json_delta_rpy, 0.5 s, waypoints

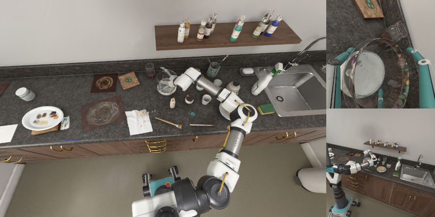R 810 -194 978, 72 19 -66, 54 -75 37, 175, tips 0 -96 199, 84 48 200, -85 49 199. Base. Camera 137 -23 1775, 47 -11 -88, -23 -97 0

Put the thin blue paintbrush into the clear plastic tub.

{"arm": {"position": {"x": -112.4, "y": -12.2, "z": 120.6}, "thumb": {"thumb_x": 0.0, "thumb_y": 0.1, "thumb_z": 0.7}, "index": {"index_x": 0.3, "index_y": 0.0, "index_z": -0.1}, "middle": {"middle_x": 1.3, "middle_y": -0.5, "middle_z": 0.1}}, "base": {"forward": 0.1, "left": 0.0, "turn_left": 0.0}}
